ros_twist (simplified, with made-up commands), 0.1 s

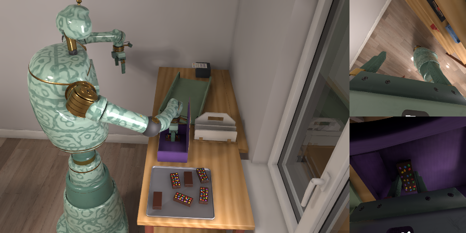R 494 -61 22, 0 0 -100, -34 -94 0, 33. L 303 469 219, 0 0 -100, 17 -98 0, 110. Base. Camera 46 -1289 1129, 28 76 -59, 95 -32 4

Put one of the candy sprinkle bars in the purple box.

right_twist: {linear: {x: 0.000, y: 0.000, z: 0.000}, angular: {x: 0.00, y: 0.00, z: 0.00}}
right_gripper: {position: 0.031}
left_twist: {linear: {x: 0.000, y: 0.000, z: 0.000}, angular: {x: 0.00, y: 0.00, z: 0.00}}
left_gripper: {position: 0.110}
cmd_vel: {linear: {x: 0.000, y: 0.000}, angular: {z: 0.00}}
